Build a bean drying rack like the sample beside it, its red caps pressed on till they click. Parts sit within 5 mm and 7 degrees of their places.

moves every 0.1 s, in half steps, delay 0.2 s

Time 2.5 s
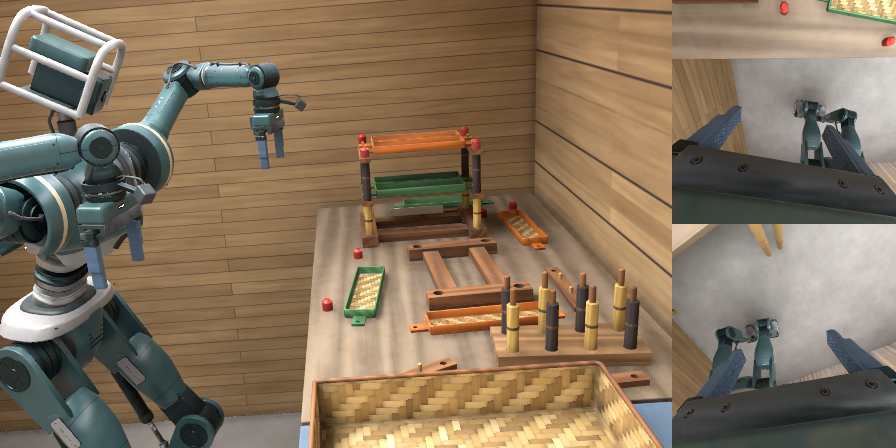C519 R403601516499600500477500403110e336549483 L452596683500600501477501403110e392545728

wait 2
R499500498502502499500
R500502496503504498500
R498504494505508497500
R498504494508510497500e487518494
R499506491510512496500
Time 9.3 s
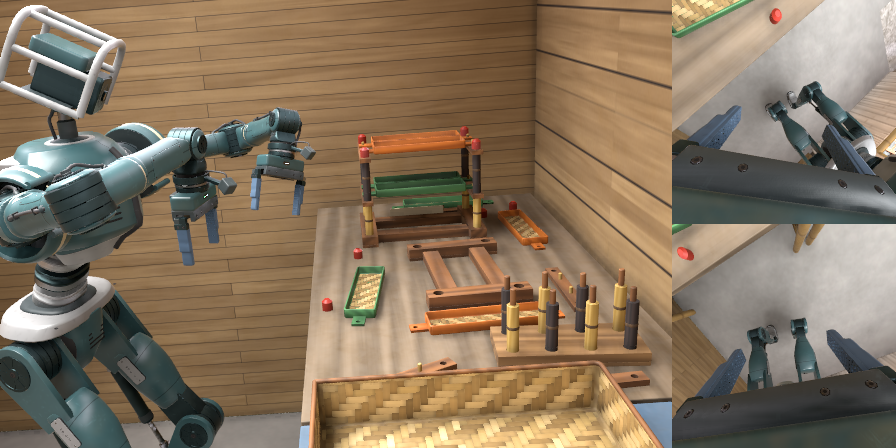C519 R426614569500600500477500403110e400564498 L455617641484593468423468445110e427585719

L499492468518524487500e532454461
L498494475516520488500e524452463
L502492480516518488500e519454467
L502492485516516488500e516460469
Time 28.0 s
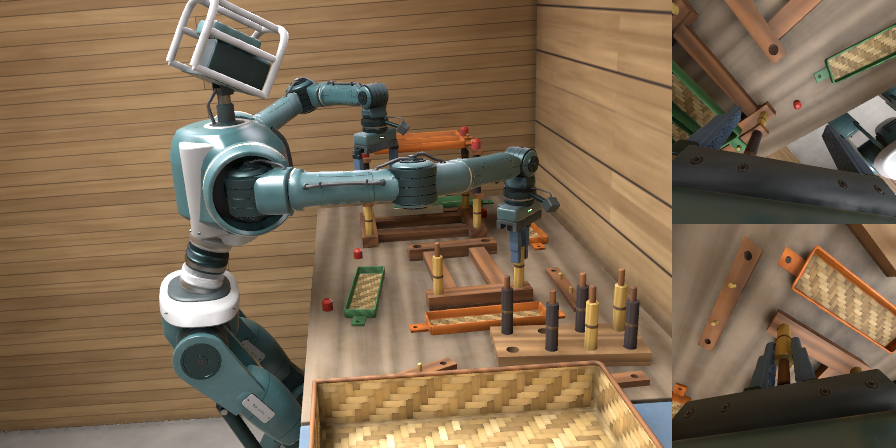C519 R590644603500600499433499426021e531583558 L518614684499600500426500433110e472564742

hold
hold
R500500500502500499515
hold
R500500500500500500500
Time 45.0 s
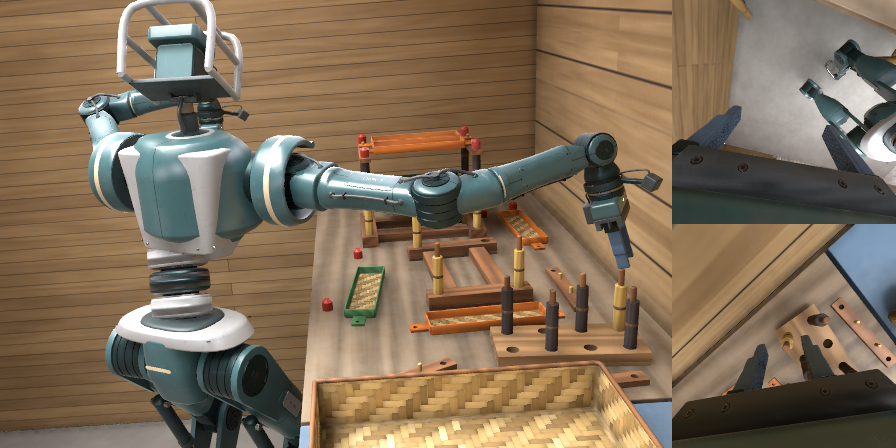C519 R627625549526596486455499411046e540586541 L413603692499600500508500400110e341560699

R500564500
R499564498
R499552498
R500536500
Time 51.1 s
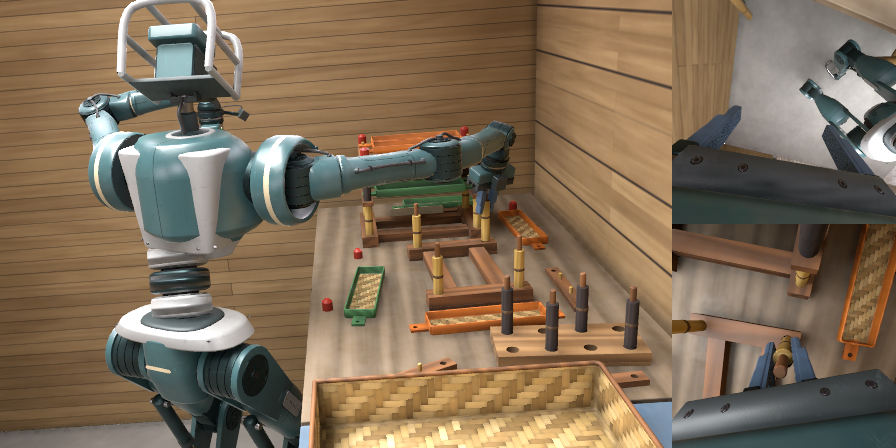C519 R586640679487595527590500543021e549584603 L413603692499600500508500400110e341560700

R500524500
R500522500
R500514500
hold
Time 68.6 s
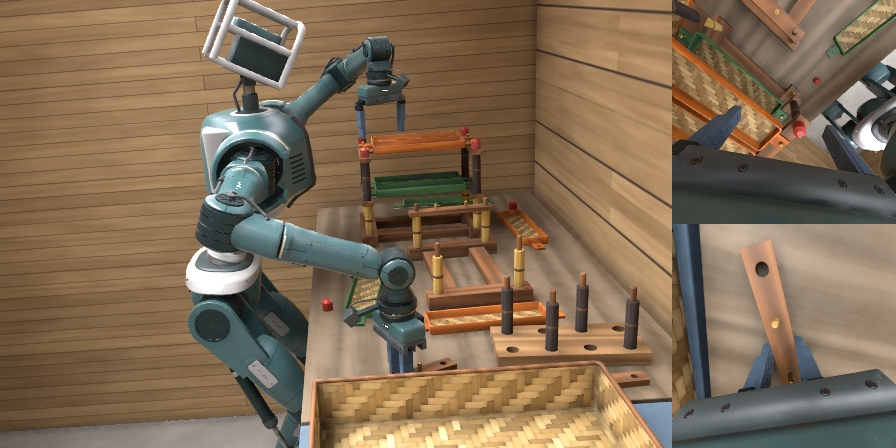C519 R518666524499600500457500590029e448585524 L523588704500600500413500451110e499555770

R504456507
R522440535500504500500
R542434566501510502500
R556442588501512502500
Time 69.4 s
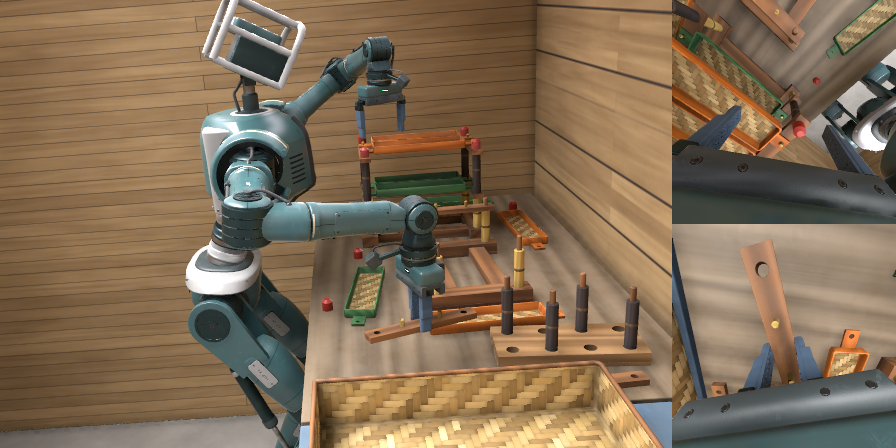C519 R533646548499600500468500595029e463584525 L523588704500600501413500451110e499555770

R563460602500516500500
R565458603500516500500
R564460604500514500500e598474549
R564460601500514500500
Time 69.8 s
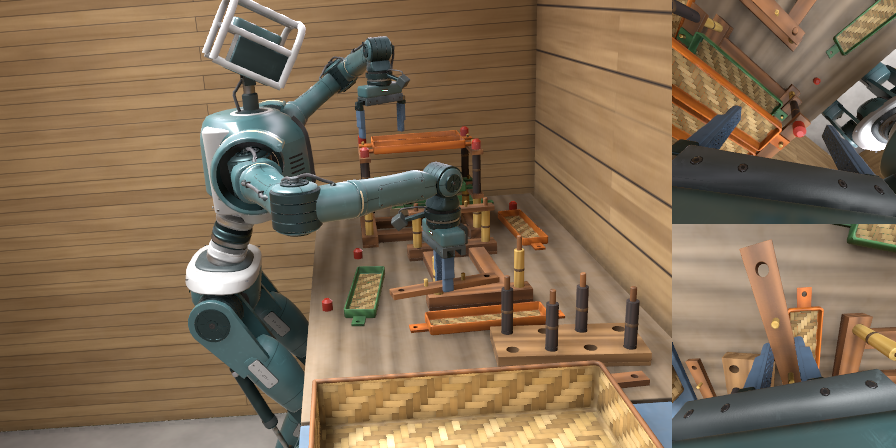C519 R548637571499600500479500598029e484581532 L523588704500600501413500451110e499555770

R563458600502514499500
R560462595502514499500
R554466584499512498500
R537474562499508498500
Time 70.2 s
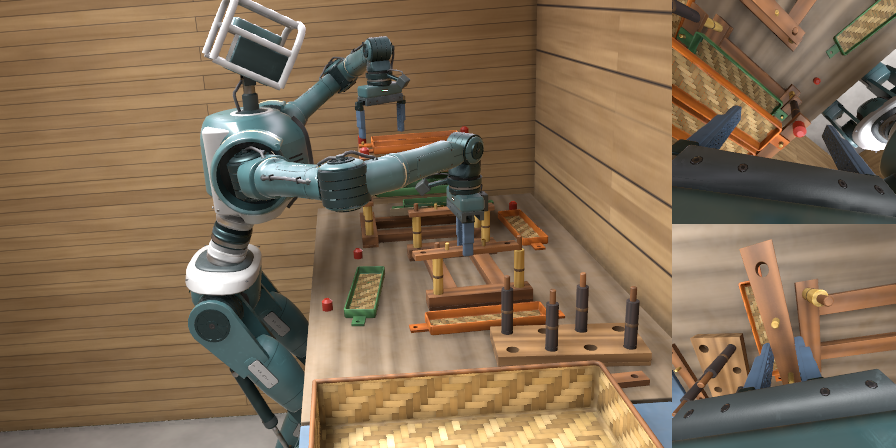C519 R562628593499600500490500599029e503575546 L523588704500600501413500451110e499555770

R523484540502506499500
R511492517
hold
hold
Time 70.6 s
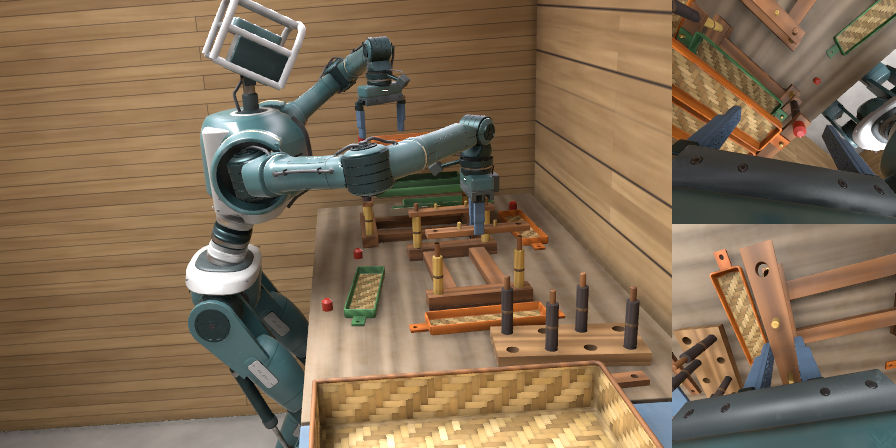C519 R567624602499600500495500600029e510573553 L523588704500600501413500451110e499555770

R501512497
R503524498
R502524499
R500518500
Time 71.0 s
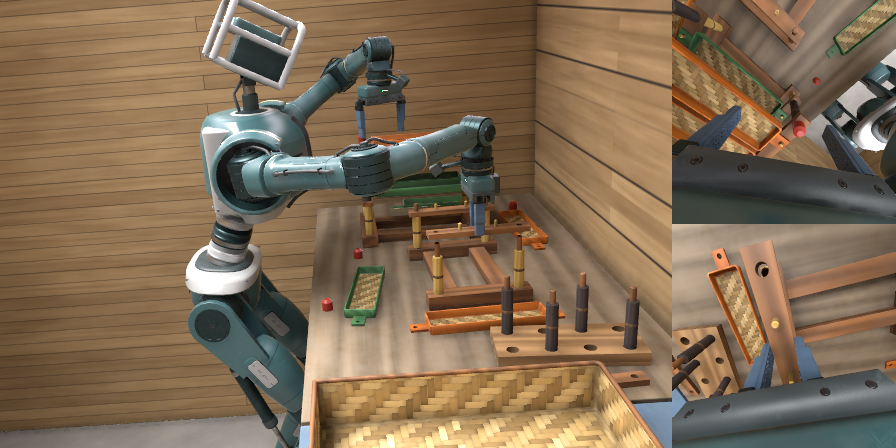C519 R568627602499600500495500600029e511574554 L523588704500600500413500451110e499555770

R499522498
R500530500
R500534500
R500530500
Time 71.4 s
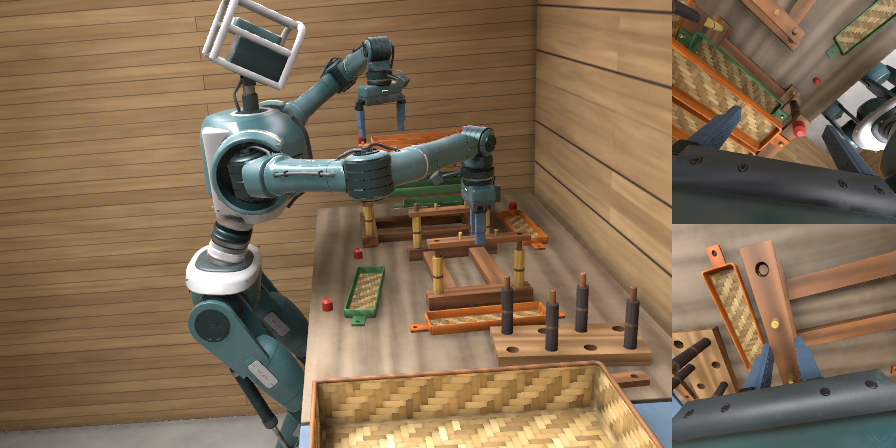C519 R568632602500600500495500600029e511577553 L523588704500600500413500451110e499555770

R500518500
hold
hold
R500500500500500500515
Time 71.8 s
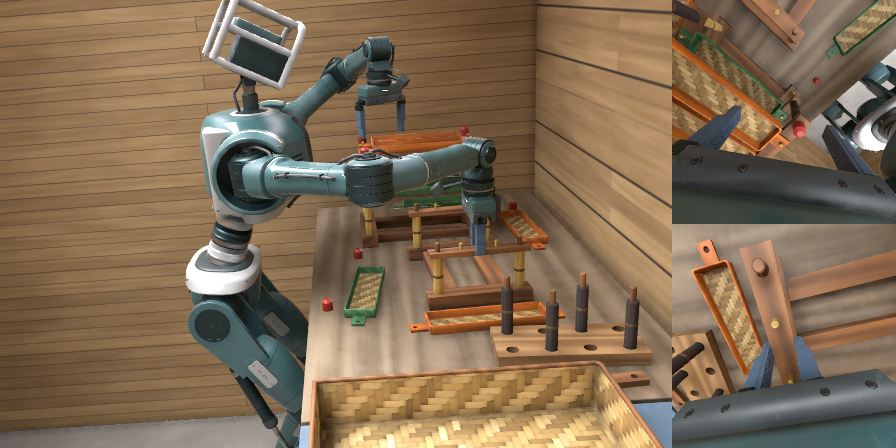C519 R568636602499600500495500600029e511579553 L523588704500600500413500451110e499555770

hold
hold
hold
R500496500
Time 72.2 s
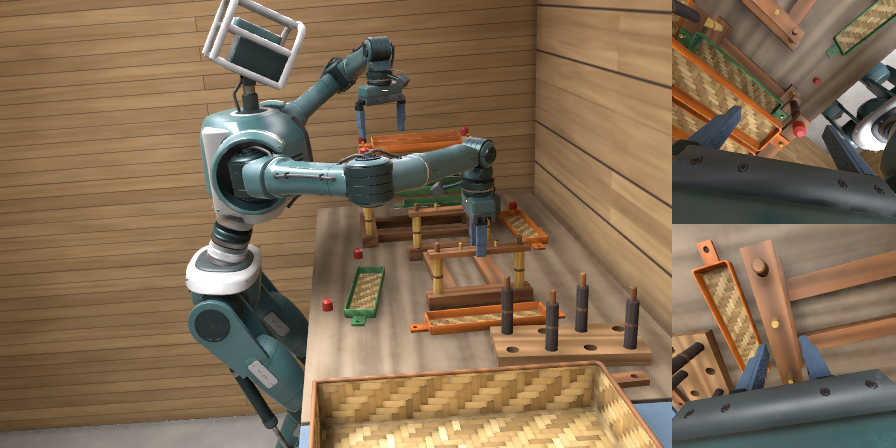C519 R568636602499600500495500600044e511579553 L523588704500600500413500451110e499555770

R500478500
R498460501499498498484
R492454505499494498500
R477456512500484500500
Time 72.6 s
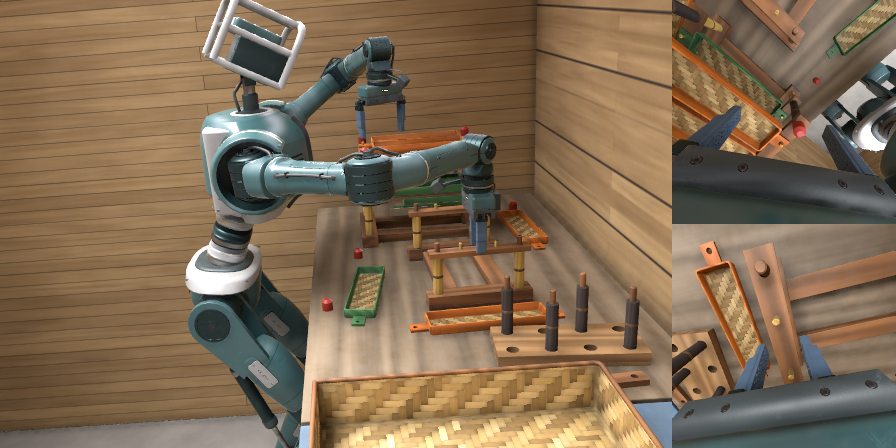C519 R568632602500600500494500600042e511577553 L523588704500600500413500451110e499555770

R452474528501464502500e489482490
R429492545498446501500
R416500554498436501500
R413502553500434500500
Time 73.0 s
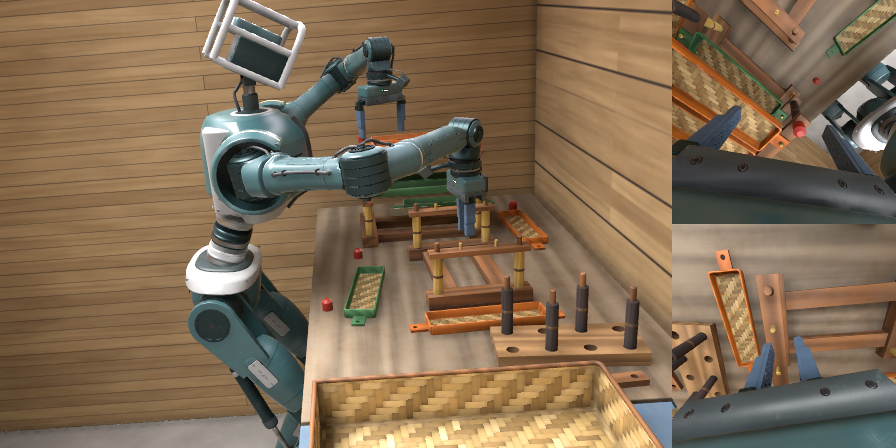C519 R558626608500600499469501595028e509573552 L523588704500600500413500451110e499555770

R411504554501434502500
R412504556501432502500
R412504556501432502500
R411504554501434502500e515494519
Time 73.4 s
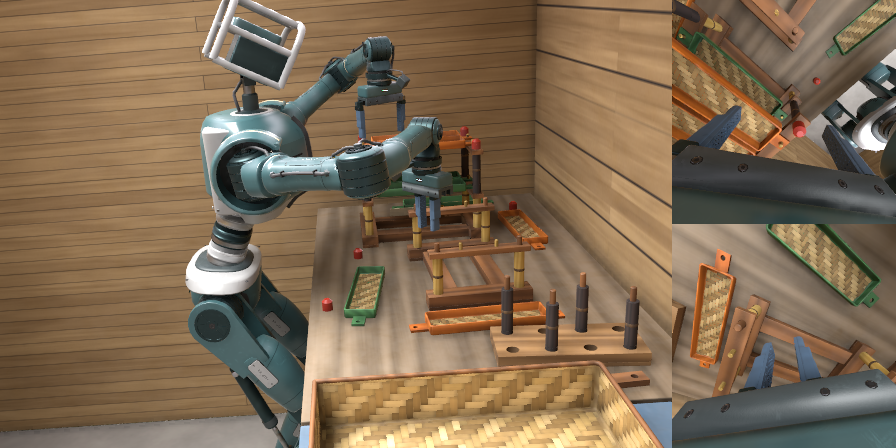C519 R538626620500600499426501567028e509574551 L523588704500600500413500451110e499555770

R417504552500438500500e520490528
R427502546500446500500
R448502533501460502500
R466502521501474502500
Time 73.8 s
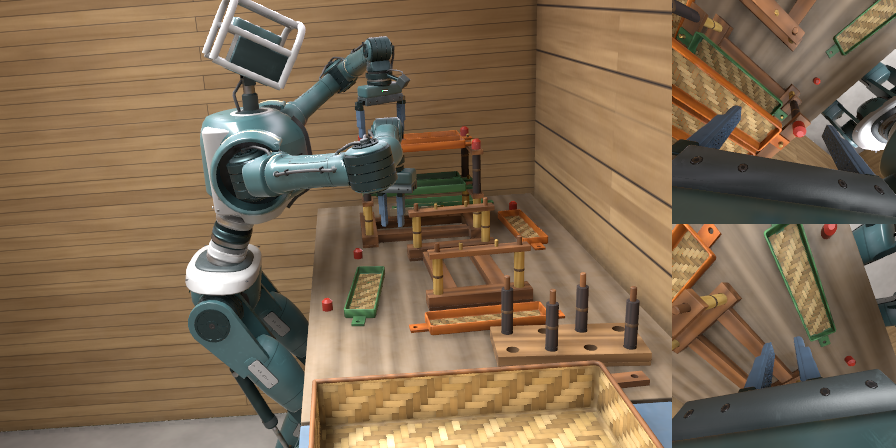C519 R520627631501600499403501526028e513572557 L523588704500600500413500451110e499555770

R485502510501488502500
R497500502
hold
hold
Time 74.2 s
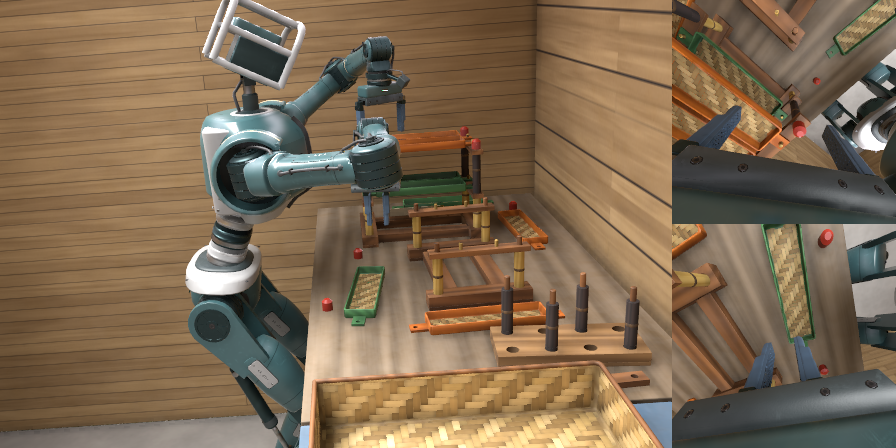C519 R515627634500600500401500514028e514572559 L523588704500600500413500451110e499555770

R498518494
R497540483
R497566473
R496586472
R497596481
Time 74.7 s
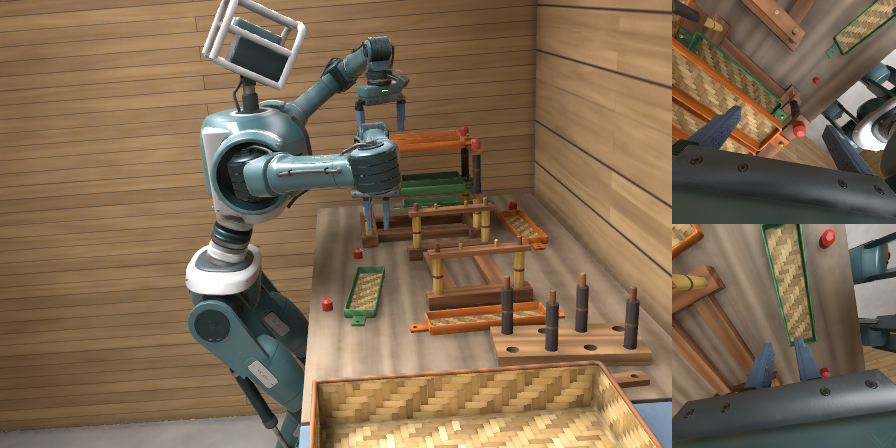C519 R515633632500600500401500514028e513577556 L523588704500600500413500451110e499555770

R500596493e500544500 Le500500500
R500588500
R500574500
R499552498
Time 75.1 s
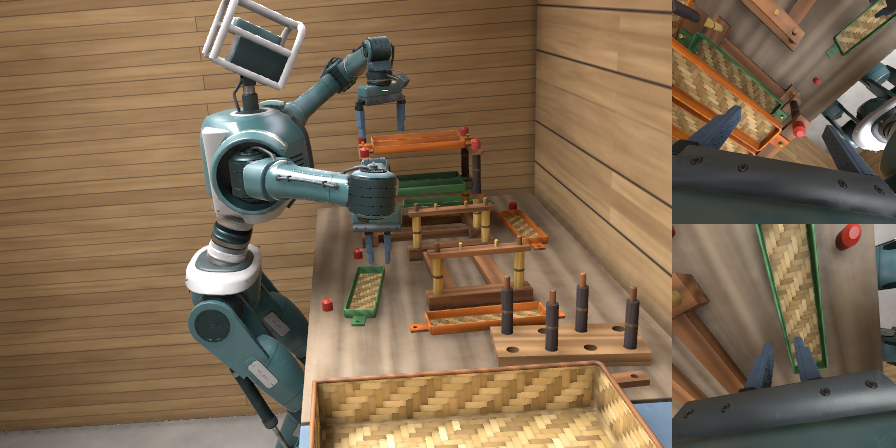C519 R514654628499600500401499514028e512588554 L523588704500600500413500451110e499555770

R500532500
R500516500
hold
hold
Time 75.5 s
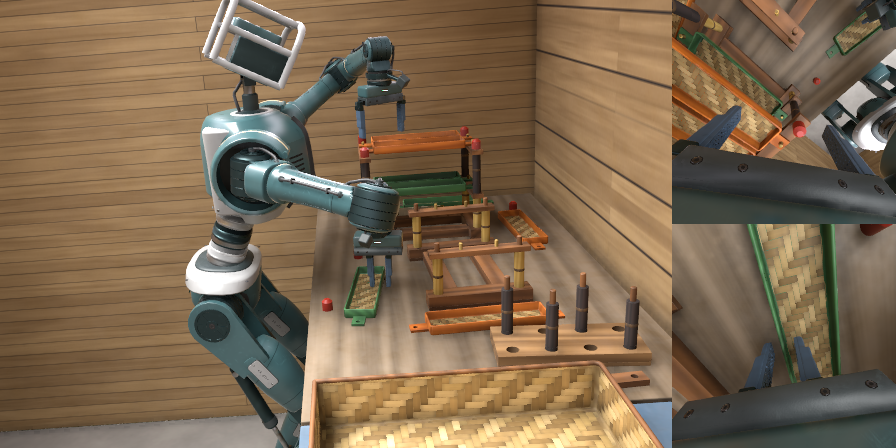C519 R514664628499600500401499514028e512592555 L523588704500600500413500451110e499555770

hold
R500498500500500500472
hold
R500500500
hold
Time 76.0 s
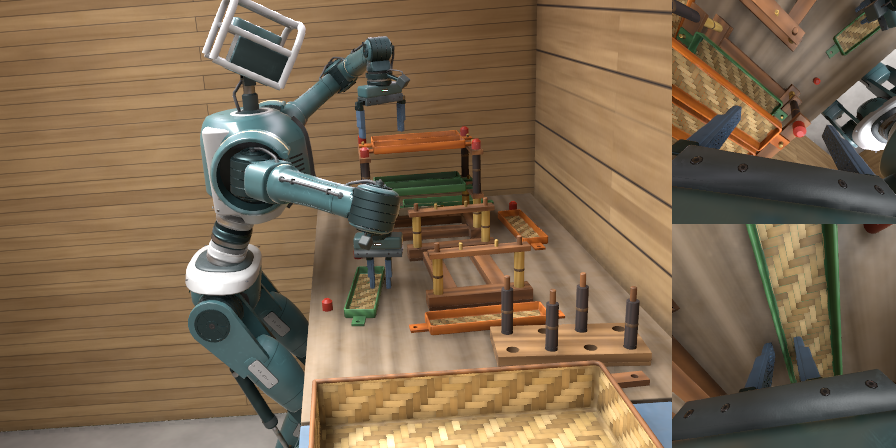C519 R514664628499600500401499514018e512592555 L523588704500600500413500451110e499555770

hold
hold
R500488500
R501466502
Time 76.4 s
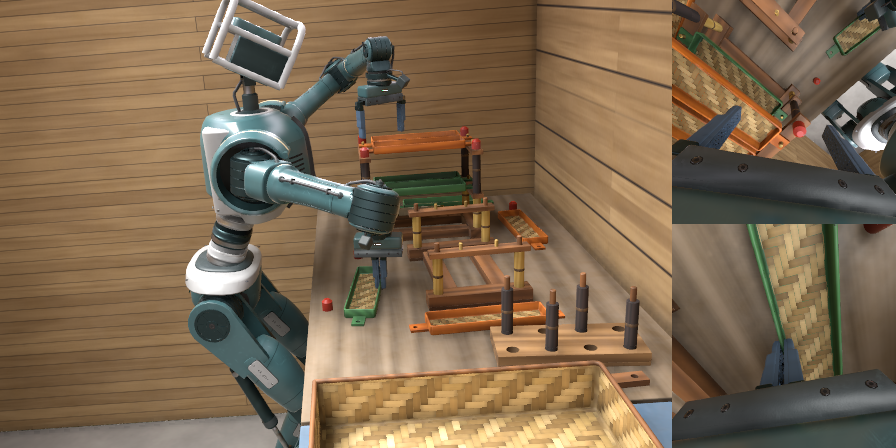C519 R514664628500600500401499514003e512592555 L523588704500600500413500451110e499555770

R518438505500498500500
R542412511497496499500
R564400519498494501500
R579402523500492500500
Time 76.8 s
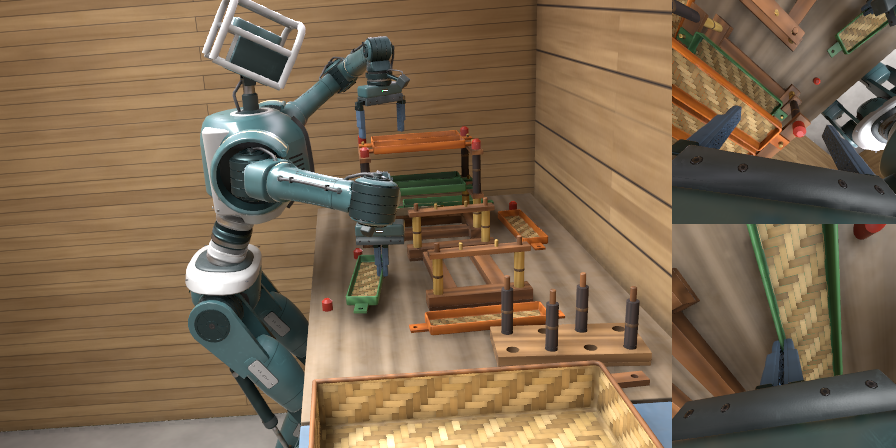C519 R517655629500600500401500513003e512589555 L523588704500600501413500451110e499555770

R584406525500490500500e520448535
R585408526500490500500
R594418528500492500500
R605436531500492500500
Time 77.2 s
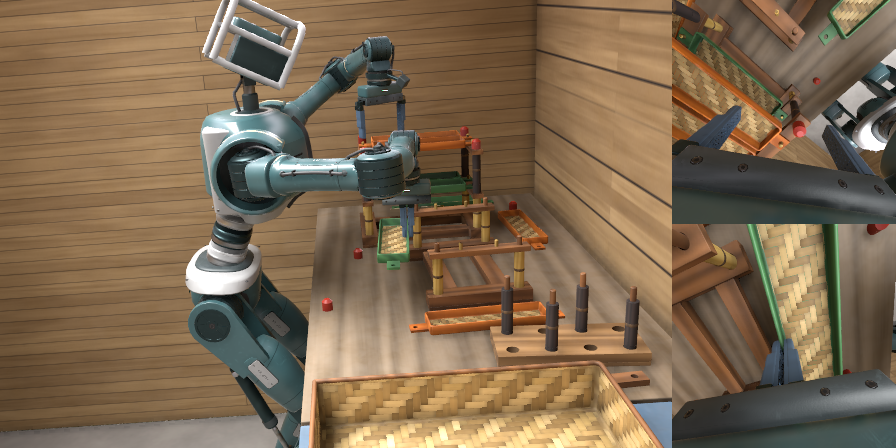C519 R537630635499600499400499506003e517575563 L523587704500600501413500451110e499554770

R615462532501492497500
R620490533501492497500
R620508533499492498500
R614518530499492498500
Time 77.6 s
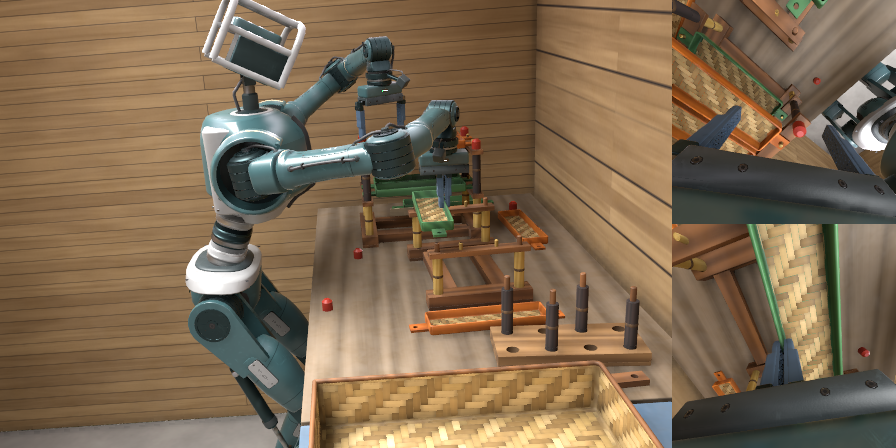C519 R562621642499600500400499499003e523572578 L523588704500600501413500451110e499554770

R593518524501494497500
R563514517
R536510508498498497500
R515506502
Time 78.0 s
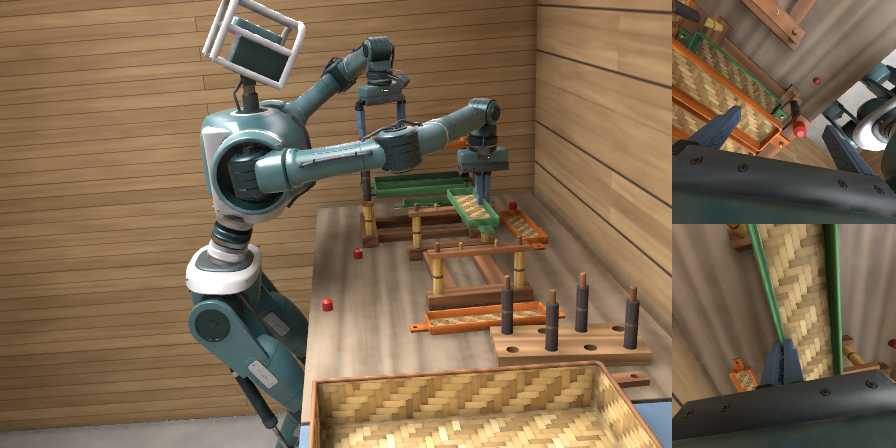C519 R582624648499600500400499495003e527574596 L523588704500600501413500451110e499554770

hold
hold
hold
hold
R501512497
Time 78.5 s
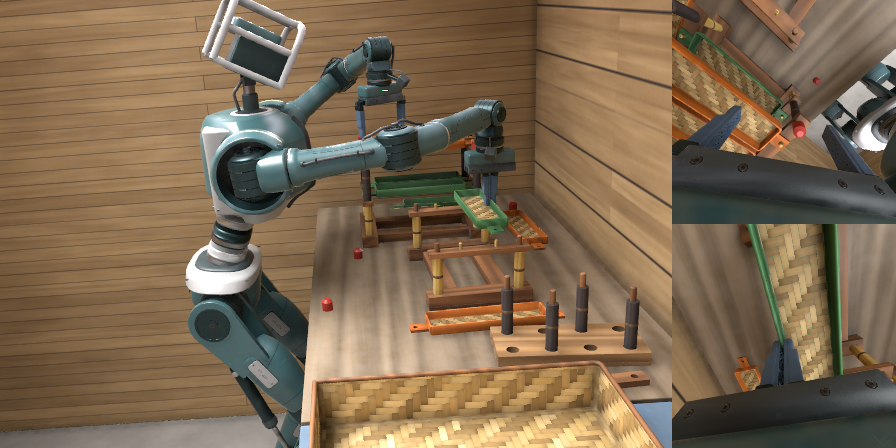C519 R584624648500600499400500494003e527574599 L523588704500600500413500451110e499554770

R501522497501500502500
R501522497
R499518498
R500520500
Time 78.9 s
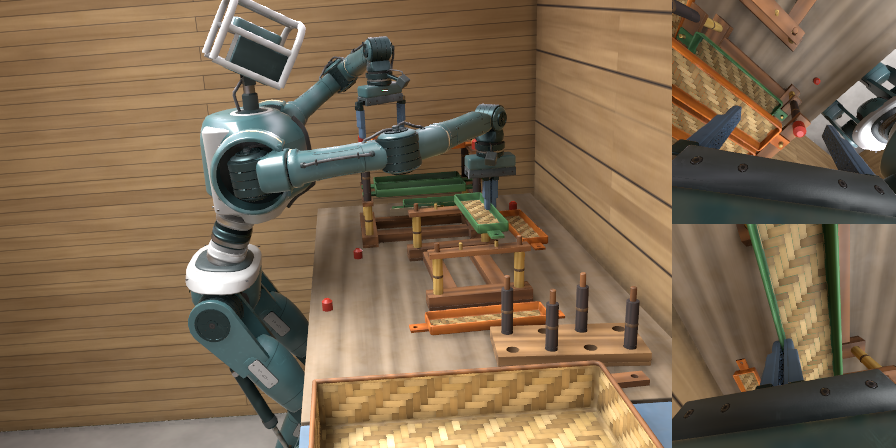C519 R584628648499600500400499494003e528576598 L523588704500600500413500451110e499555770

R500524500
R500516500
hold
hold
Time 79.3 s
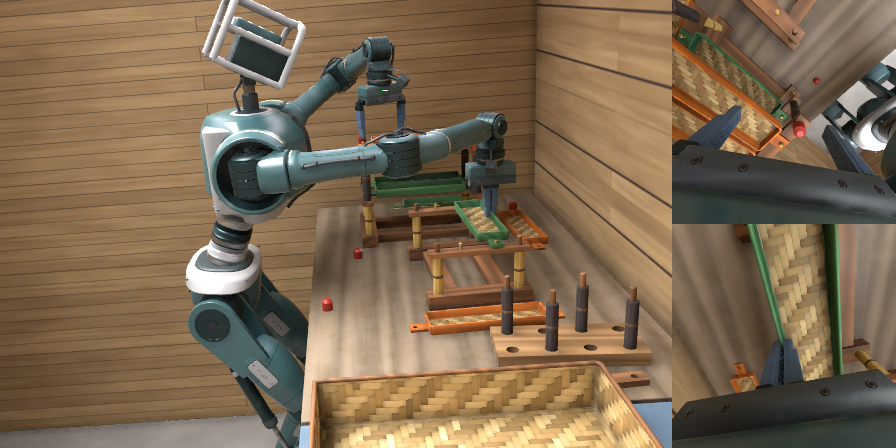C519 R584632648499600500400499494003e528578598 L523588704500600500413500451110e499555770

hold
hold
R500500500500500500515
hold
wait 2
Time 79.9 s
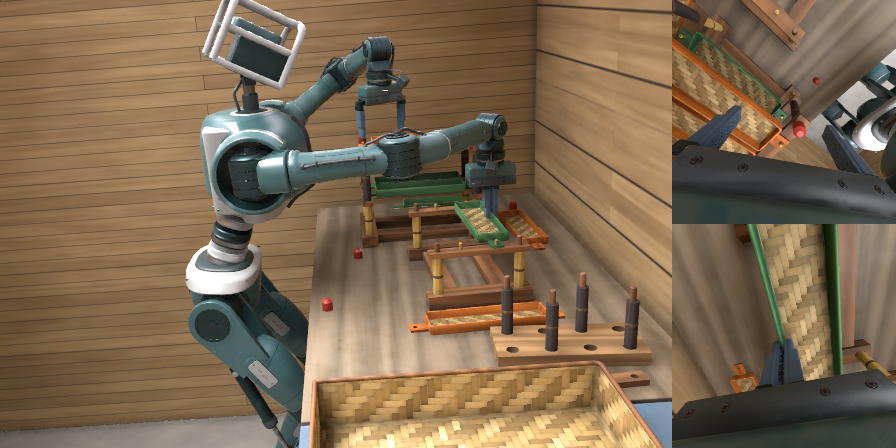C519 R584632648500600500400500494013e528578598 L523588704500600500413500451110e499555770

hold
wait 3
Le494492502
Le484476501
Le476466499
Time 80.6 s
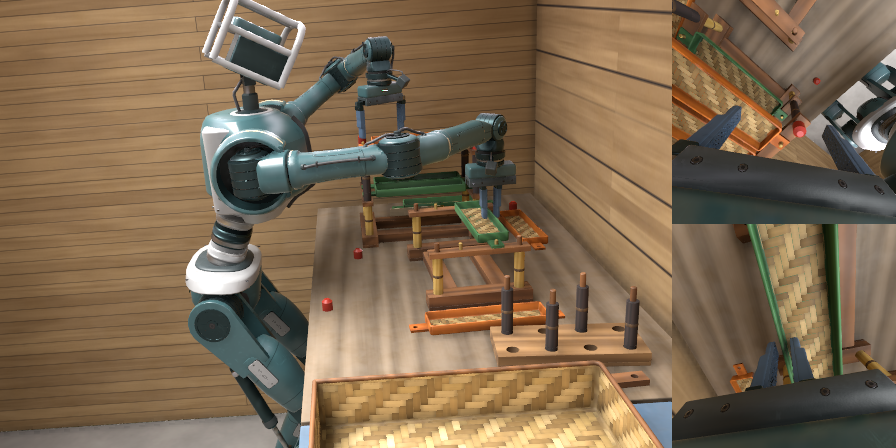C519 R584632648500600500400500494018e528578598 L523588704500600500413500451110e498554770

Le473464498
R500500500 Le473464498
Le473462496
L501500502e478470495
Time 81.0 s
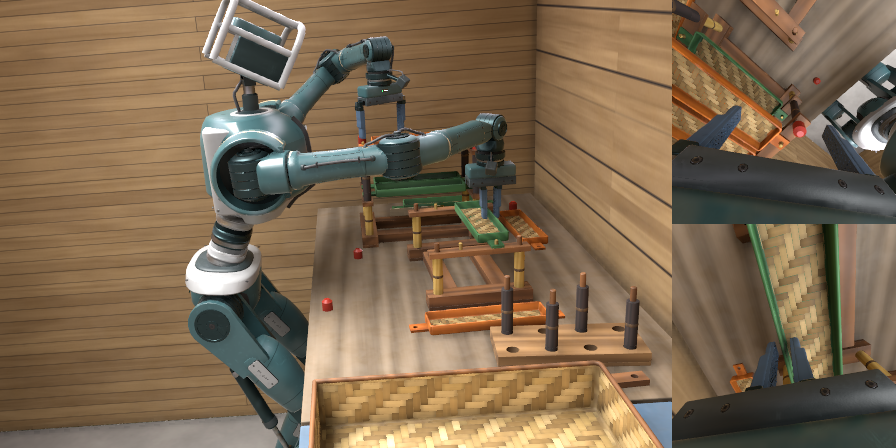C519 R584632648500600500400500494018e528579598 L523588704499600500413500451110e493546770

Le486484497
hold
hold
R500488500 L500484512500492500460
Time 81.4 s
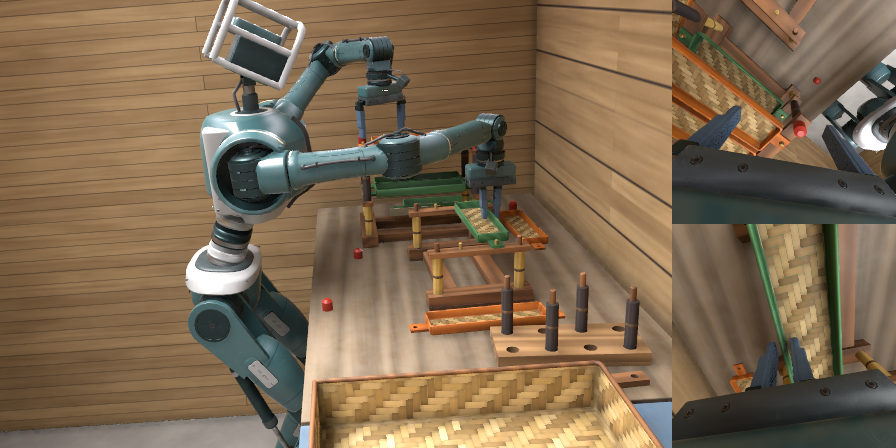C519 R584632648500600500400500494018e528579598 L523588704499600500413500451110e489542769

R500476500 L503472531500482500460
R500468500 L507474567500464500460
R500470500 L510486602500446500460
L512494620500436500460e446540553
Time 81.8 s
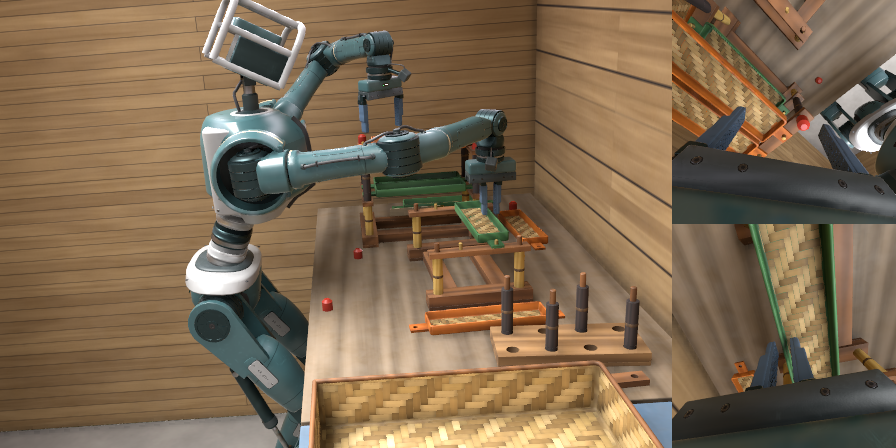C519 R584629648500600500400500494018e528577598 L524584709499600500418500442095e488542771

L513498622500434500460e447542548
R500502500 L513500622502434499460e454542539
L516502622502436499465
R500502500 L526512619502442499500
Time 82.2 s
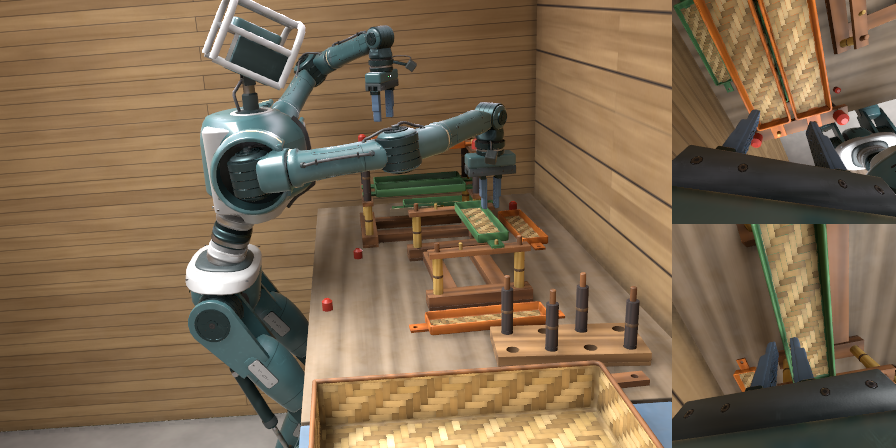C519 R584626648500600500400500494018e528575598 L527583738500600499460499408054e474553784

L537528611502452499500
L552550593503468501500
L564570575503482501500
L570584555502492499500e523506495
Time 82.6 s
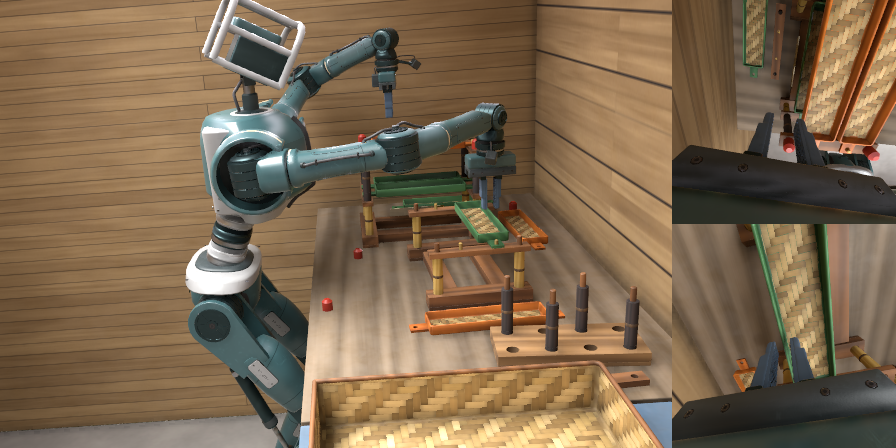C519 R584626648500600500400500494018e528576598 L535589762500600499495499400028e471561788

L575592540
L576594530
L575596526
L572590523
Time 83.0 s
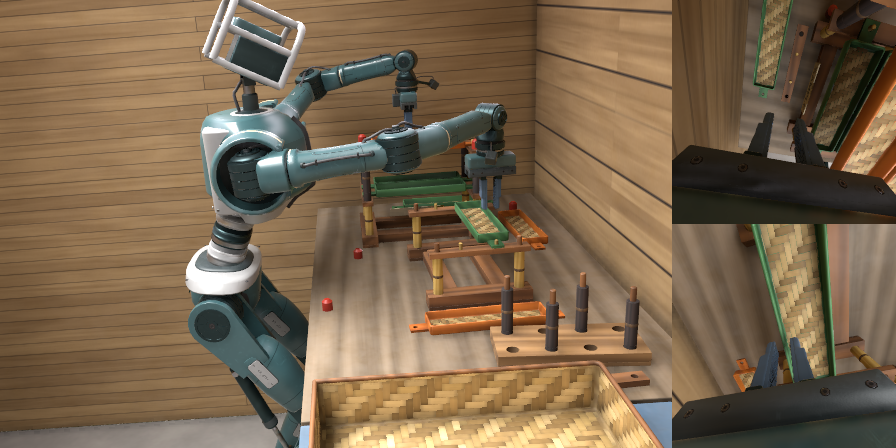C519 R584626648500600500400500494018e528576598 L551608771499600499500499400028e478563786

L565578520
L550558516
L533536510
L517518504
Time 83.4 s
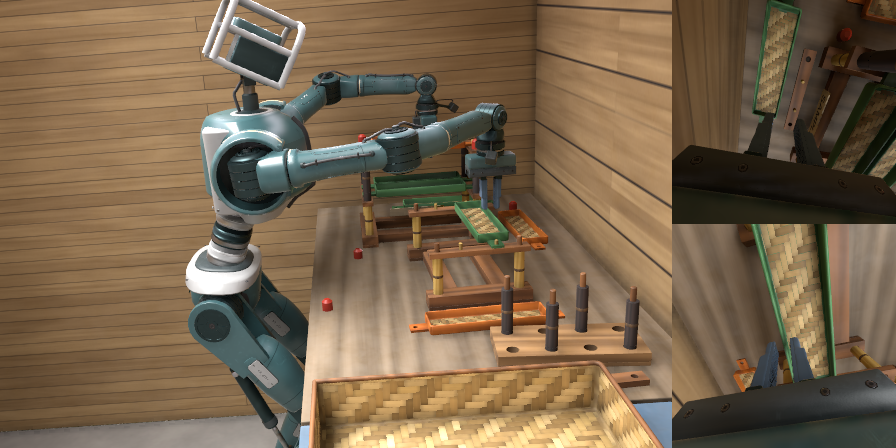C519 R584626648500600500400500494018e528576598 L564625776499600499500499400028e490566781

hold
hold
hold
L509518499
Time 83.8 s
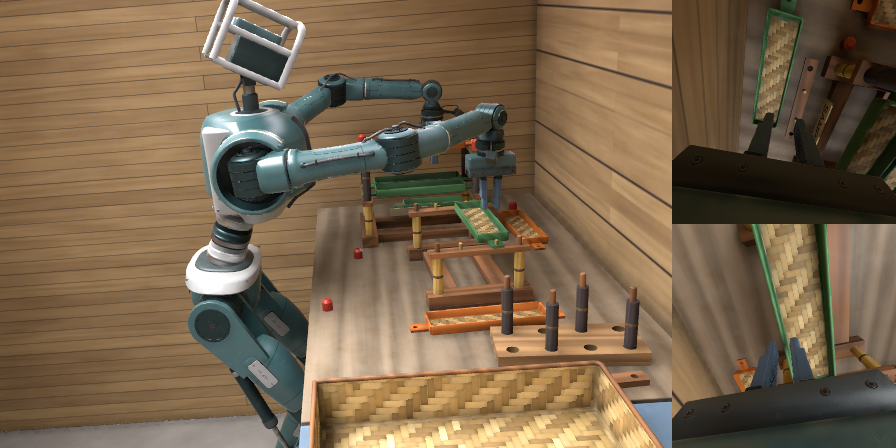C519 R584626648500600500400500494018e528576598 L566627777500600499499499400028e491567780

L518540498
L528564499
L532584499
L522596498
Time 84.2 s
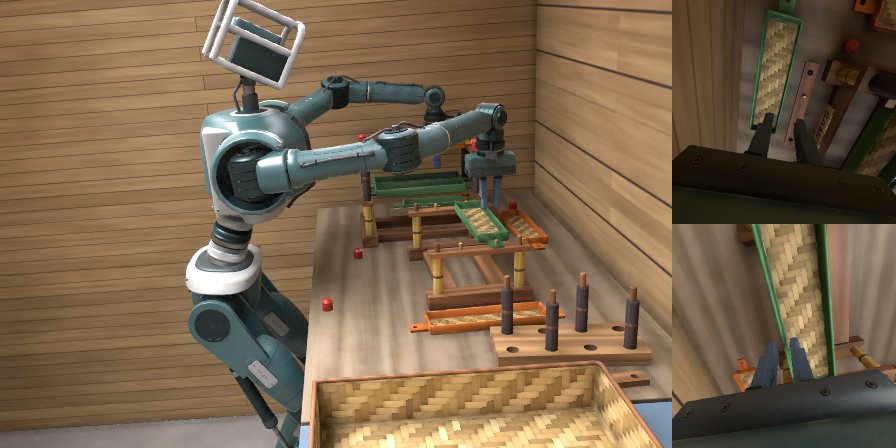C519 R584626648500600500400500494018e528576598 L570635777500600499499499400028e496570778

L509596499
L501586502
L500574500e515526490
L500554500
